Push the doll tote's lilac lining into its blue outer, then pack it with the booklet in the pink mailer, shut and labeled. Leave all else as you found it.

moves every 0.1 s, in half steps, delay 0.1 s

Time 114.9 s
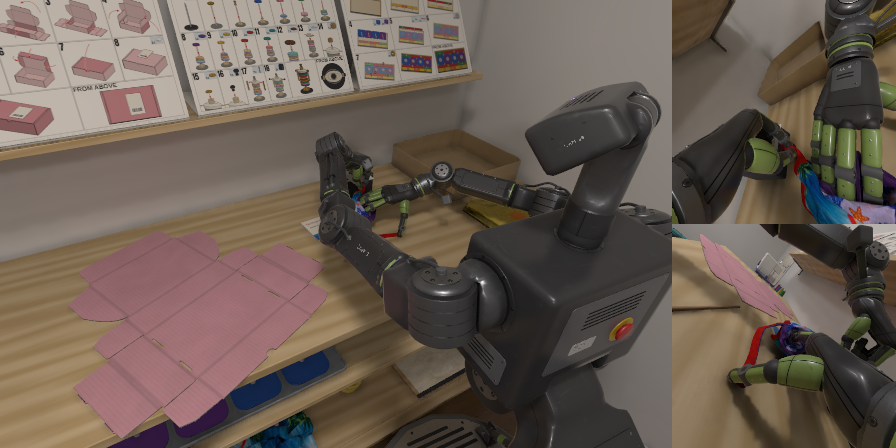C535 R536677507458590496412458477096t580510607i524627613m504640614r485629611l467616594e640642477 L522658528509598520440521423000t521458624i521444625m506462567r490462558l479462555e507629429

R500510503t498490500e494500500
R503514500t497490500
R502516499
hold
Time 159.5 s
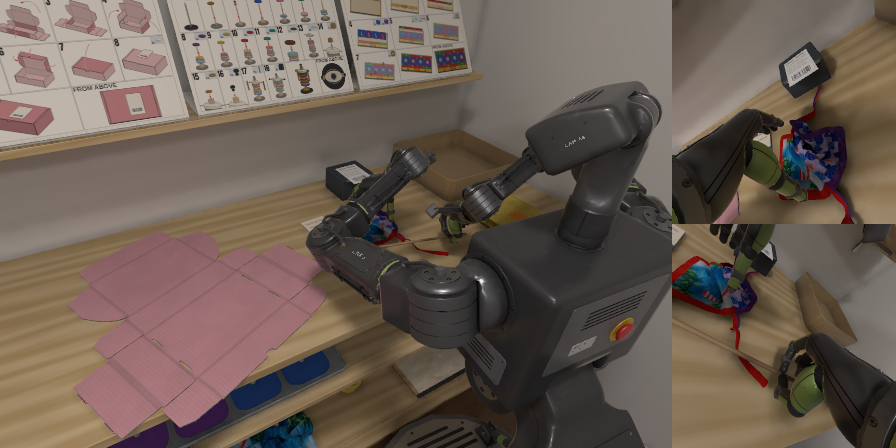C535 R581666477509599512489489599000t518537606i522552608m507545563r490542556l478542551e641597481 L531661499496600504568506427096t515512623i521395624m504394626r488393622l472396602e501635423

R575482555516478494500e618488476 Le496486501
R568484553515480496500e613500470 L499498498500498500500
R552488540513484497500e591504471
R533490524509490498500 Le498494501
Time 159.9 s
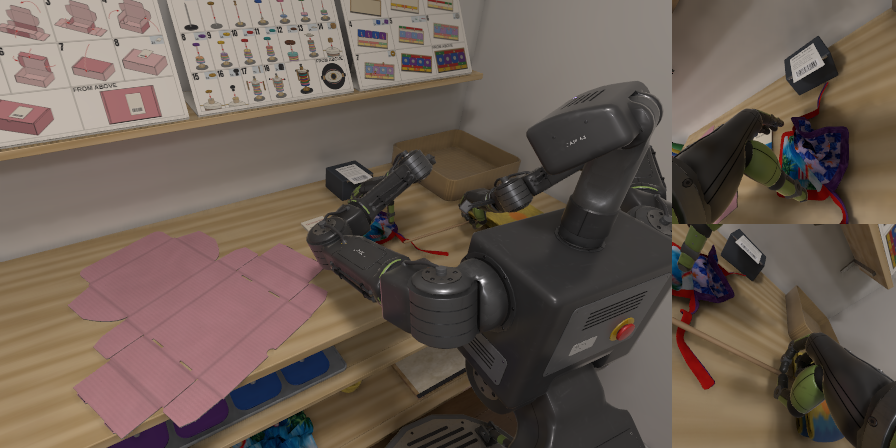C535 R597662490509597524474479594000t518537606i522552608m507545563r490542556l478542551e666594476 L531662499495600505572507431096t515512623i521395624m504394626r488393622l472396602e501634424

R515494511504496499500
R503496503
L497498497
R500498497500500500500
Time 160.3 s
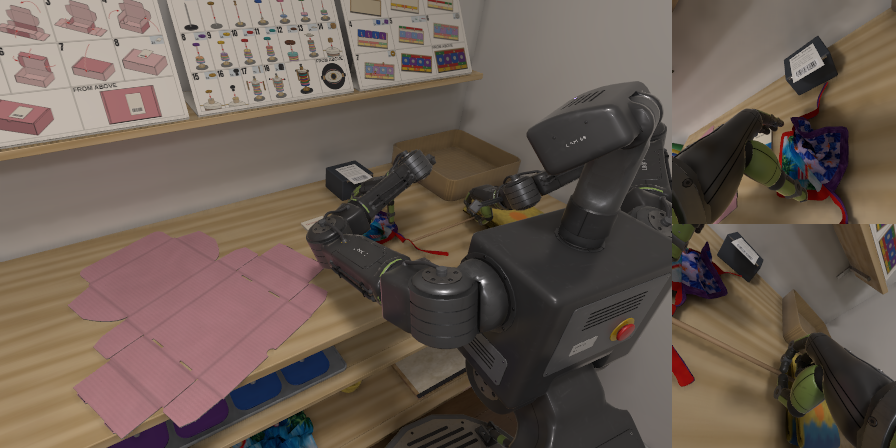C535 R600662492509596527470477593000t518537606i522552608m507545563r490542556l478542551e674595473 L531662499495600505572507431096t515512623i521395624m504394626r488393622l472396602e501633424

hold
L500498497
L500504497501498502500
L500514497
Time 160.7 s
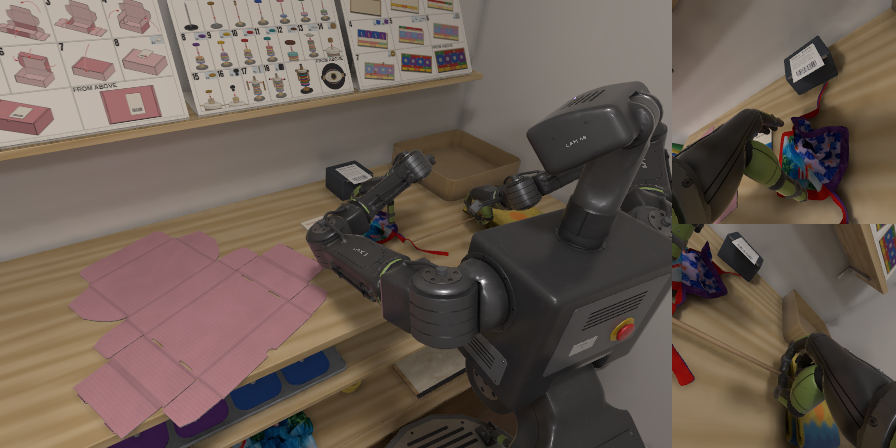C535 R601662492509596527470477593000t518537606i522552608m507545563r490542556l478542551e674595473 L531663499494600505572507431096t515512623i521395624m504394626r488393622l472396602e501633424

L500526497504498502500
L500532497505498503500
L500534497503498503500
L500532500
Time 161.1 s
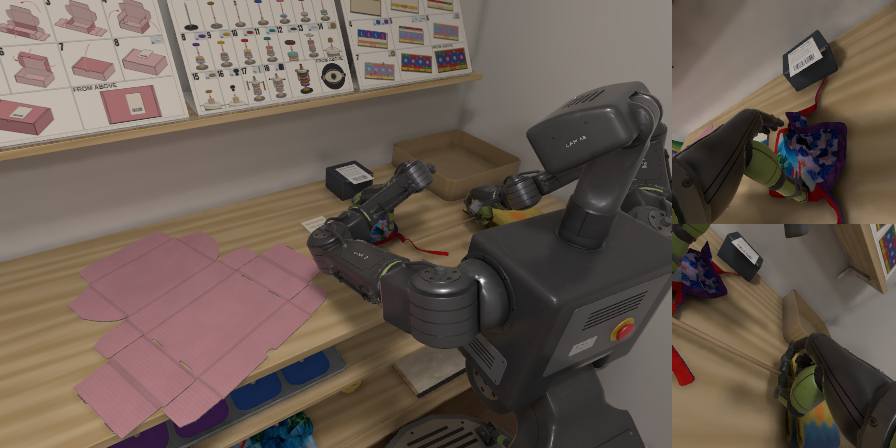C535 R601662492509596527470477593000t518537606i522552608m507545563r490542556l478542551e674595473 L531669499492599507573511432096t515512623i521395624m504394626r488393622l472396602e501637423

L500528500497500497500
L500522500496502495500
L500520500495504494500
L498518501495502494500
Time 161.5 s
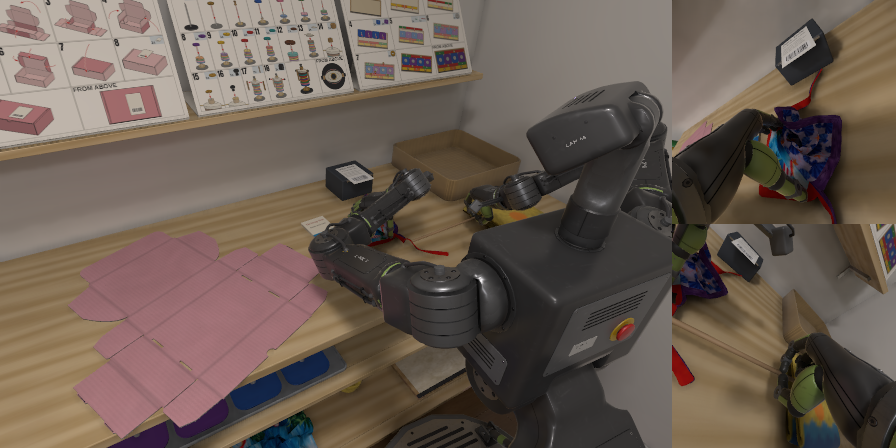C535 R601662492509596527470477593000t518537606i522552608m507545563r490542556l478542551e674595473 L531675499494600505572507431096t515512623i521395624m504394626r488393622l472396602e502640422

L497512500496502495500
L500506500
L499504498
Li500499500
